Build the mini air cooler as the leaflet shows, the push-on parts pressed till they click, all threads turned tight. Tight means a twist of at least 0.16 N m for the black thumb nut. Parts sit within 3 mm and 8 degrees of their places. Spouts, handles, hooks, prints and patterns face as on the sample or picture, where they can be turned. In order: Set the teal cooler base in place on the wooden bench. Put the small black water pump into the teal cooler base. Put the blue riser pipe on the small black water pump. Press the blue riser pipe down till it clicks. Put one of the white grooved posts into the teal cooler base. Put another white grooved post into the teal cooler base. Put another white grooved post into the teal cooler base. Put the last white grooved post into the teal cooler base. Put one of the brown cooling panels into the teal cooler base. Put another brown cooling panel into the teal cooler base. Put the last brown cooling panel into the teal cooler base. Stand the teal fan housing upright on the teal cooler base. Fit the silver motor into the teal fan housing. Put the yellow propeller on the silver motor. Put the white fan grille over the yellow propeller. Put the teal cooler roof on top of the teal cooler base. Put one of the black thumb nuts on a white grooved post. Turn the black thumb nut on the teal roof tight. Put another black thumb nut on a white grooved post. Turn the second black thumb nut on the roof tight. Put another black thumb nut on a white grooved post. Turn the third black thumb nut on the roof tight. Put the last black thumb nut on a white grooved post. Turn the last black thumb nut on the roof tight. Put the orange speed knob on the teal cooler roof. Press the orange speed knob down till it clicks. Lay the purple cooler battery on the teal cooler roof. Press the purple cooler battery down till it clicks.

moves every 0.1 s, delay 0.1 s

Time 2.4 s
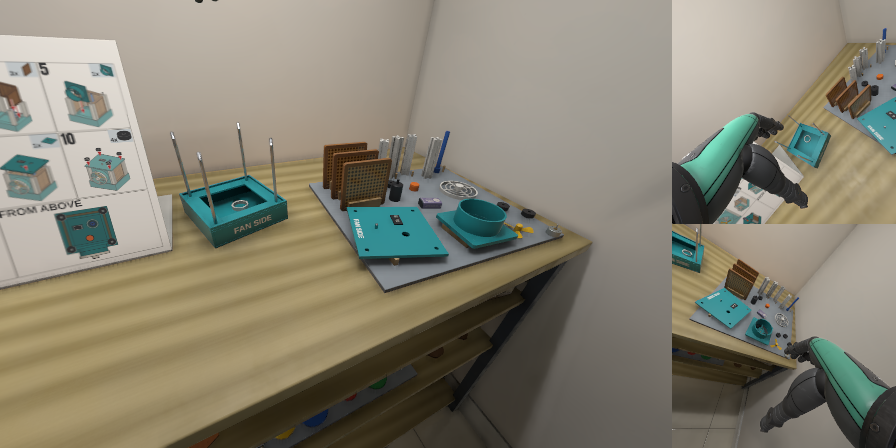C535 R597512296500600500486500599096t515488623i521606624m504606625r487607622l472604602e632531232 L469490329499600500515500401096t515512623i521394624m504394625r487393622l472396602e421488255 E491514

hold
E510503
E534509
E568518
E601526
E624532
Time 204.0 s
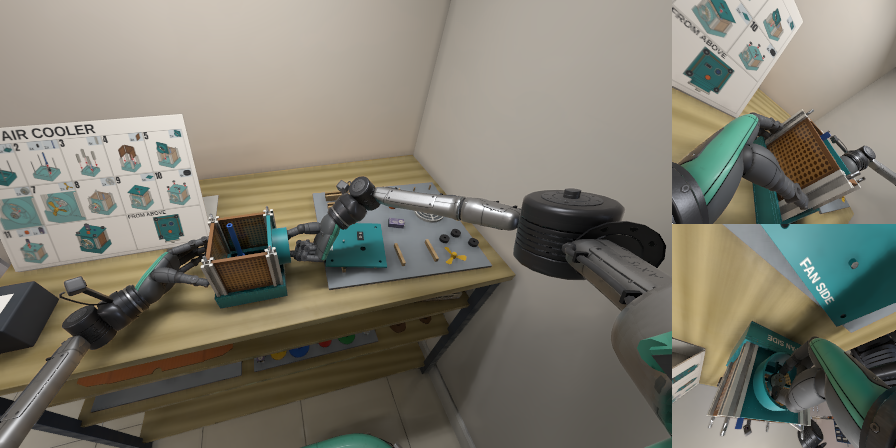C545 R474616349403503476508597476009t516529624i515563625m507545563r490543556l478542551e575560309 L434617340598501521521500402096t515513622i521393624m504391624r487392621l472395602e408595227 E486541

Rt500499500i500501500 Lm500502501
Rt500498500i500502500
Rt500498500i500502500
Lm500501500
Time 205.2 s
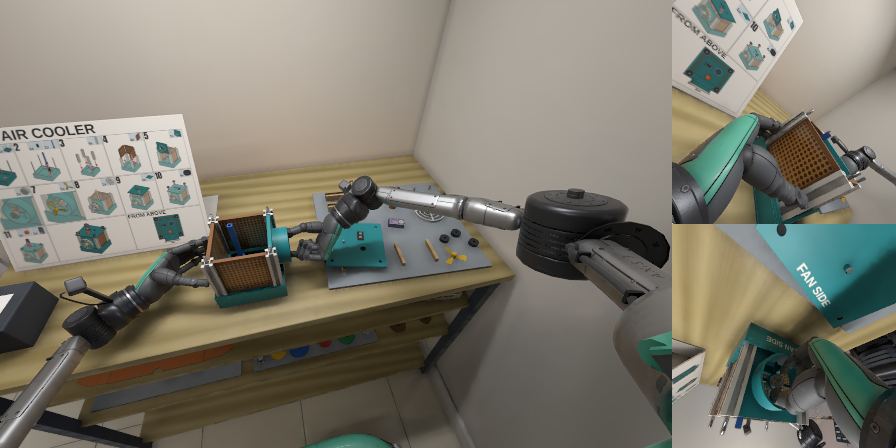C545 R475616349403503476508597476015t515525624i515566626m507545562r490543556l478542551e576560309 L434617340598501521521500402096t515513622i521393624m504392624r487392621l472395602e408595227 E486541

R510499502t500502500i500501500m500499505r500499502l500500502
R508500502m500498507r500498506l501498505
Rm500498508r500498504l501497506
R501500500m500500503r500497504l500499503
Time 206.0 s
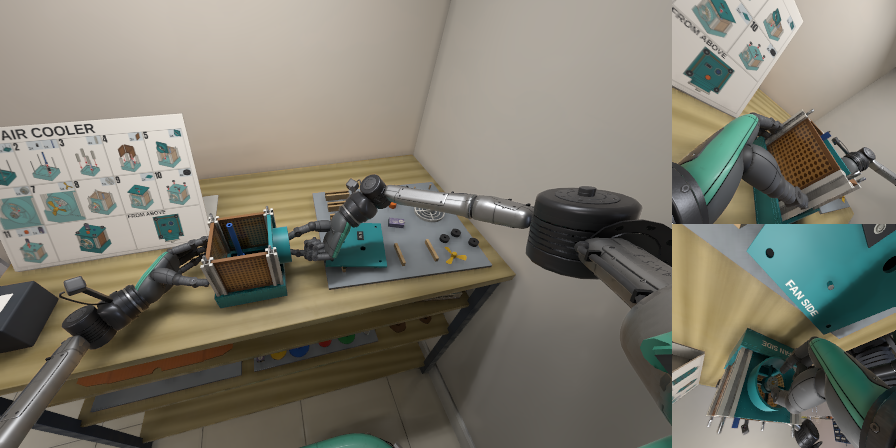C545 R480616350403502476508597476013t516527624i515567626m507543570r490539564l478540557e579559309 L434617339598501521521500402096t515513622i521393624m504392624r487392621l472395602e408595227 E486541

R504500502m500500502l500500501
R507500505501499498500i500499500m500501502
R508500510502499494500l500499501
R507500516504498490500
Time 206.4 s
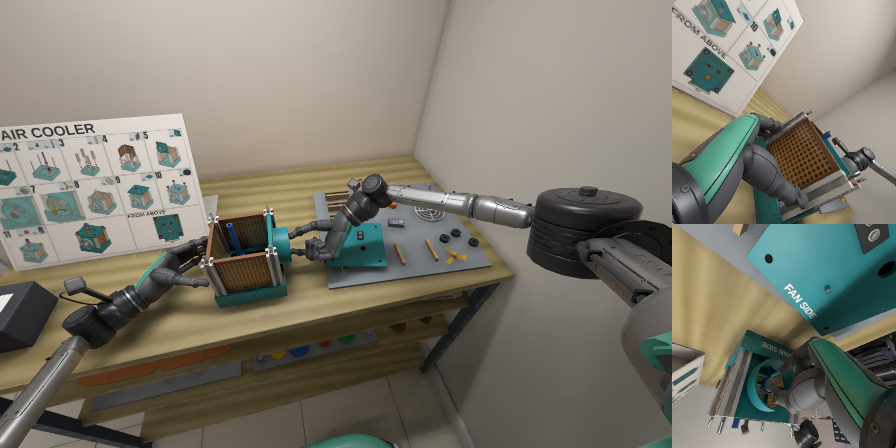C545 R481616351403503476509597476013t515527624i515567626m506542573r490540566l479540559e579559309 L434617339598501521521500402096t515513622i521393624m504392624r487392621l472395602e408595227 E486541

R503501521506497487500m500501501
R501501524507496484500
R499500526508497482500
R499500522508497482500
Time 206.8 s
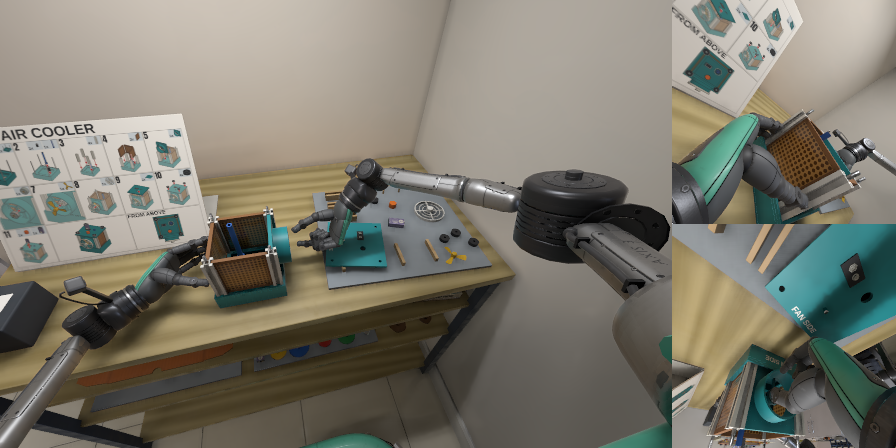C545 R483617359406521473526595484013t515527624i515567626m506543574r490540566l478539560e572554312 L434617339598501521521501402096t515513622i521393624m504392624r487392621l472395602e408595227 E486541

R500500517508497482500
R502500510508496481500
R504500504509496481500
R505500499509496481500e489479504
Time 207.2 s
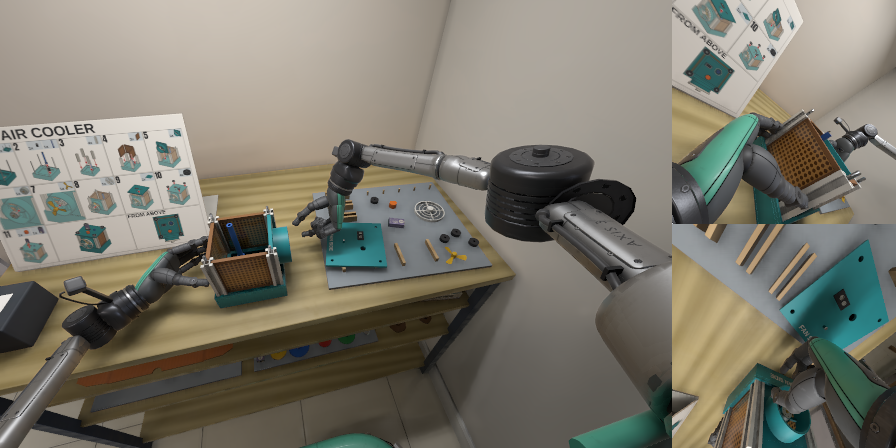C545 R484618366416547473550587496013t515527624i515567626m506544574r490540566l478539560e562548315 L434617339598501521521500402096t515513622i521393624m504392624r487392621l472395602e408595227 E486541

R505500498508497482500
R505499498508497482500
R505500497508496481500
R506500495508496481500
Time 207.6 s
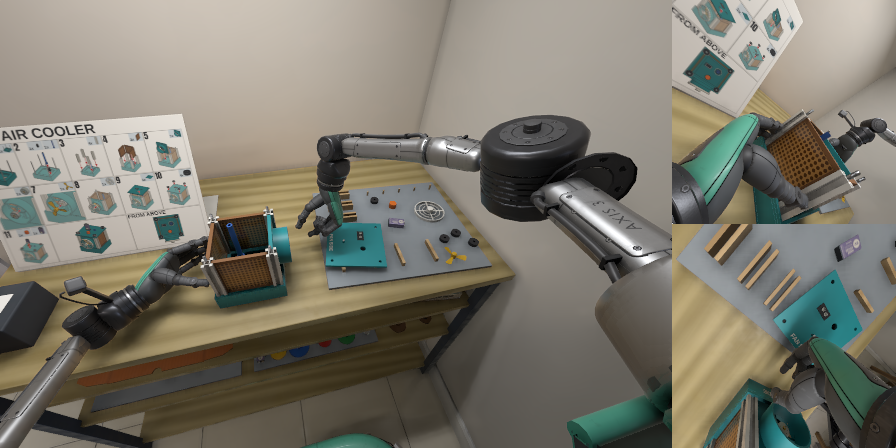C545 R487619366432569476570571508013t515527624i515567626m506544574r490540566l478539560e557541316 L434617340598501521521501402096t515513622i521393624m504392624r487392621l472395602e408595227 E486541

R507501493508496481500
R512502486508496482500
R518503477508496482500e501480500
R525503468508497481500
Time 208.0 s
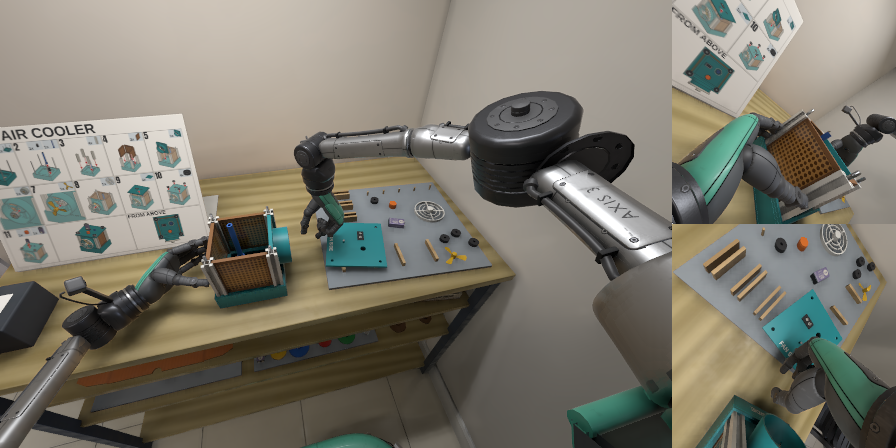C545 R491620363454587482585549520013t515527624i515567626m506544574r490540566l478539560e553535316 L434617339598501521521500402096t515513622i521393624m504392624r487392621l472395602e408595227 E486541

R530503461508497481500
R533505456508496482500
R535505456507496482500e516494499
R538504463506497484500e519507500
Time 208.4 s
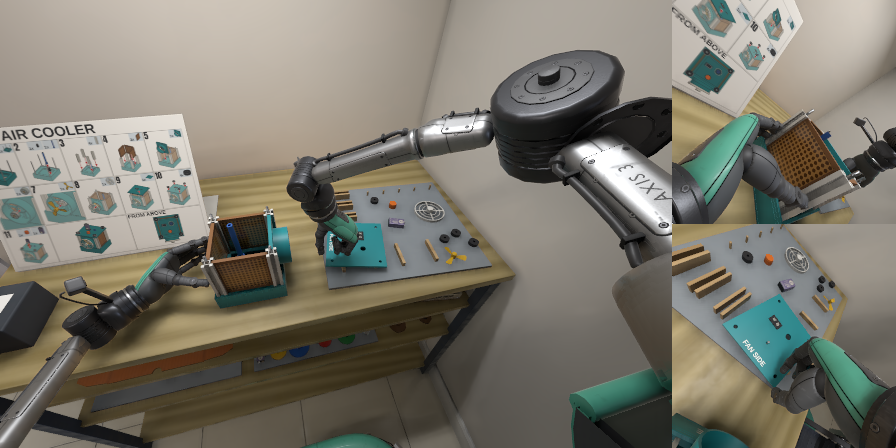C545 R503622349478597491593524529013t515527624i515567626m506544574r490540566l478539560e557527316 L434617340598501521521501402096t515513622i521393624m504392624r487392621l472395602e408595227 E486541

R541503475505498487500e527512499
R545502490504498491500e532510497
R549500503502499494500e542508493
R553499512e547507489
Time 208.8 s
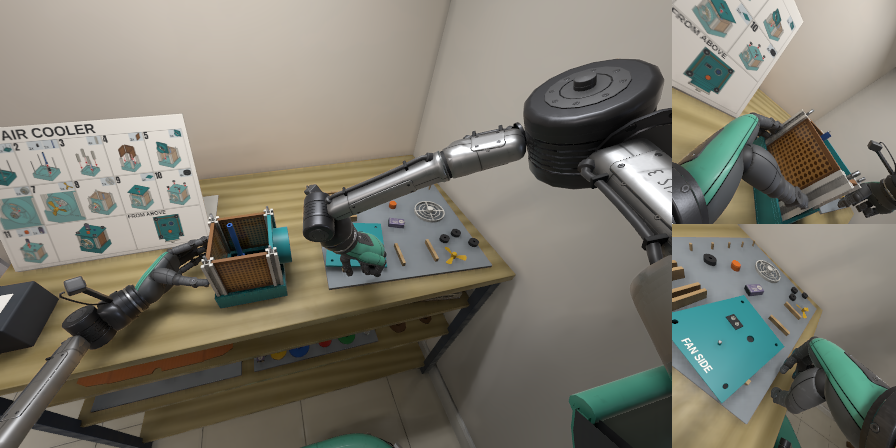C545 R517623339494600498594506533013t515527624i515567626m506544574r490540566l478539560e567529315 L434617340598501521521501402096t515513622i521393624m504392624r487392621l472395602e408595227 E486541

R555498517e549507485
R555498518500500499500e545506483
R555497519e542504481
R554497519501500499500e539506479
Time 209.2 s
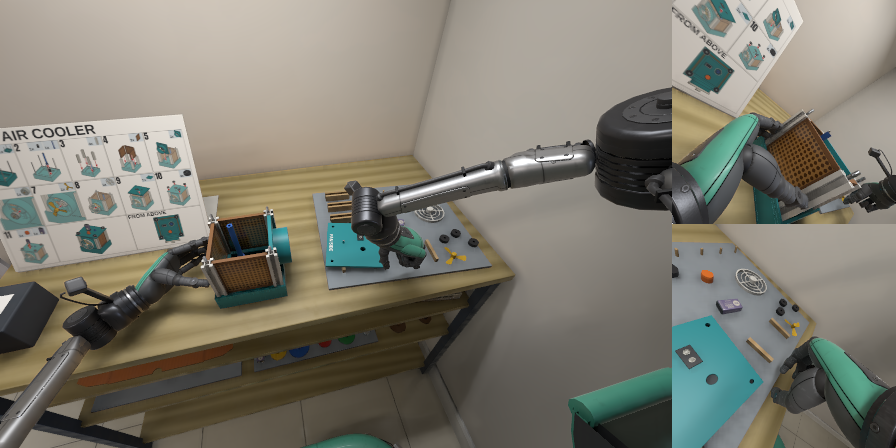C545 R541623345498600499594502534013t515527624i515567626m506544574r490540566l478539560e586532310 L434617340598501521521501402096t515513622i521393624m504392624r487392621l472395602e408595227 E486541

R555497519501500498500e537506477
R554498519e531503478
R553500518e524500481
R547503516e520503483
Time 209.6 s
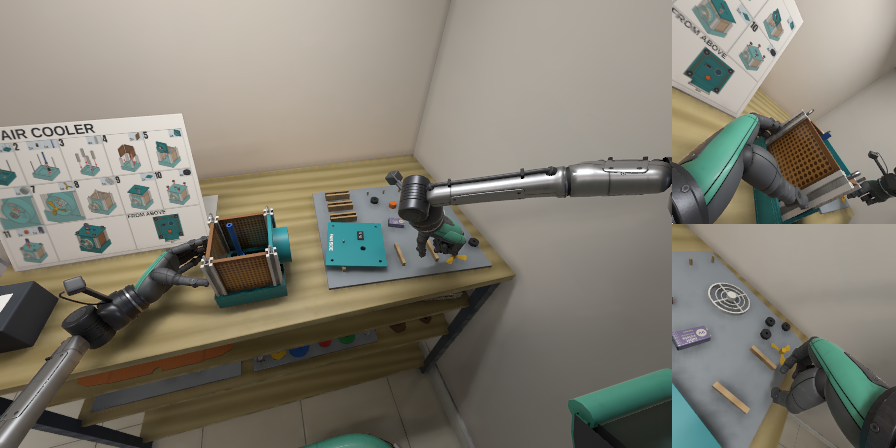C545 R563622353500600499594501534013t515527624i515567626m506544574r490540566l478539560e601534301 L434617339598501521521501402096t515513622i521393624m504392624r487392621l472395602e408595227 E486541

R538507513e516508486
R526509509501500499500e509509492
R514510505
R504506503
